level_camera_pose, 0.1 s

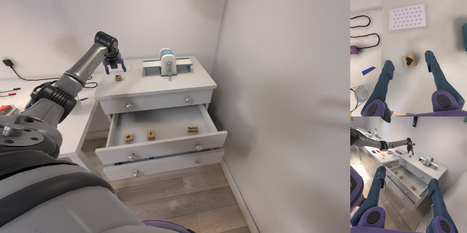R 315 130 181, -78 15 61, 62 4 78, 100. L -329 337 750, -22 80 56, 93 0 36, 75. Camera 1243, 0 68 74, 100 0 0
R579532295422515561562504578100 L418584438478580556593500536075

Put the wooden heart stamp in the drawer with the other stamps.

L418584438479580556593500536075
